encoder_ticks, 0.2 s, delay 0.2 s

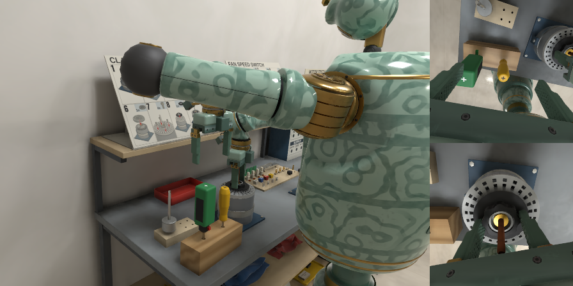R joints 74 12 -88 96 106 -109 -80, 400 1 143, -1 -1 -100, 31 -95 0, 53. L joints 108 48 -101 127 128 -101 109, 363 180 283, -1 0 -100, 0 -100 0, 110. Torso joints 392. Base. Camera -194 779 548, 65 -71 -27, -73 -68 5
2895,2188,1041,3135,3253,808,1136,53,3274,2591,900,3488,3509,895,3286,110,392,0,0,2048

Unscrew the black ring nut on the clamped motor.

2843,2189,1103,3136,3239,743,570,44,3274,2590,900,3486,3510,895,3285,110,392,0,0,2048
